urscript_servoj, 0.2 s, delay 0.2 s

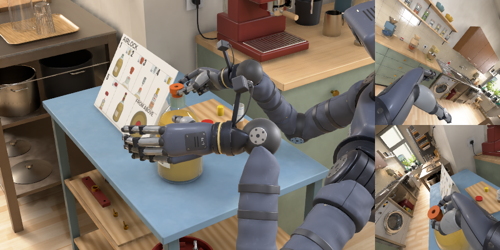R joints 46 18 -28 120 -1 -97 111, 624 -145 1073, 75 48 -46, 51 -86 -5, 17, tips 15 32 124, 15 82 125, 6 45 63, -10 42 56, -22 42 51. L joints 35 61 20 141 45 -91 114, 458 350 1245, 86 -45 -22, -48 -87 -11, 96, tips 15 12 123, 21 -106 124, 4 -106 125, -13 -107 122, -28 -104 102. Torso joints 624. Base. Camera -15 1232 1799, 36 -80 -49, -92 -40 -3
servoj([0.7968, 0.3119, -0.4868, 2.0869, -0.0260, -1.6935, 1.9301]) # right
rq_move(210) # right
set_thumb([0.015, 0.032, 0.124]) # right
set_index([0.015, 0.082, 0.125]) # right
set_middle([0.006, 0.045, 0.063]) # right
set_ring([-0.010, 0.042, 0.056]) # right
set_little([-0.022, 0.042, 0.051]) # right
servoj([0.6057, 1.0626, 0.3449, 2.4673, 0.7919, -1.5951, 1.9931]) # left
rq_move(0) # left
set_thumb([0.015, 0.012, 0.123]) # left
set_index([0.021, -0.106, 0.124]) # left
set_middle([0.004, -0.106, 0.125]) # left
set_ring([-0.013, -0.107, 0.122]) # left
set_little([-0.028, -0.104, 0.102]) # left
set_torso([0.624])
set_base([0.000, 0.000, 0.0000])

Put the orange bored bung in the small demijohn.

servoj([0.7712, 0.3174, -0.4893, 2.0912, -0.0361, -1.6742, 1.9361]) # right
rq_move(250) # right
set_thumb([0.016, 0.041, 0.121]) # right
set_index([0.016, 0.071, 0.125]) # right
set_little([-0.021, 0.041, 0.051]) # right
set_base([0.000, 0.000, -0.0002])
